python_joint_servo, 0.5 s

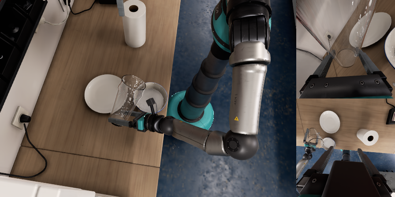R joints 110 8 -84 78 -72 102 -108, 398 46 421, 0 0 -100, 0 -100 0, 80. L joints -22 69 -25 104 -77 -22 -85, 397 336 99, 91 -15 -38, -38 -68 -64, 75. Torso joints 499. Camera 242 620 991, 4 -39 -92, -99 -15 1
right.servo_j([1.923, 0.148, -1.473, 1.360, -1.255, 1.782, -1.878])
right.gripper.move(0.080)
left.servo_j([-0.386, 1.202, -0.444, 1.813, -1.346, -0.389, -1.489])
left.gripper.move(0.075)
torso.move(0.499)

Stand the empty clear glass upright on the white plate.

left.servo_j([-0.054, 1.101, -0.551, 1.712, -1.211, 0.037, -1.366])
left.gripper.move(0.065)
